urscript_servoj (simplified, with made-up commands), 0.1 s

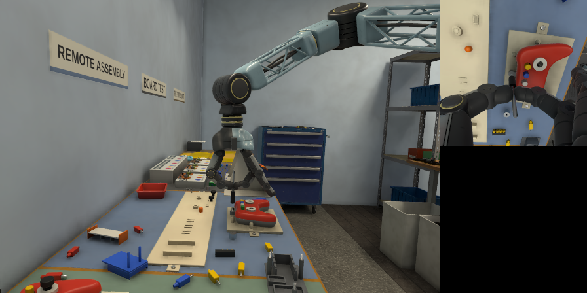R joints 85 72 63 107 -78 63 -152, 527 -414 893, -5 0 -100, -97 23 5, 0, tips 0 -13 157, 30 98 175, 0 9 159, -30 102 174. Torso joints 615. Camera 775 347 1103, -26 -96 -11, -97 26 3
servoj([1.4817, 1.2522, 1.1030, 1.8703, -1.3575, 1.0980, -2.6586])
rq_move(255)
set_thumb([0.000, -0.013, 0.157])
set_index([0.030, 0.098, 0.175])
set_middle([0.000, 0.009, 0.159])
set_ring([-0.030, 0.102, 0.174])
set_torso([0.615])

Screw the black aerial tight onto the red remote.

servoj([1.4737, 1.2582, 1.0883, 1.8686, -1.3716, 1.0871, -2.6460])
set_thumb([0.000, 0.001, 0.147])
set_middle([0.000, -0.016, 0.142])
set_ring([-0.030, 0.108, 0.169])
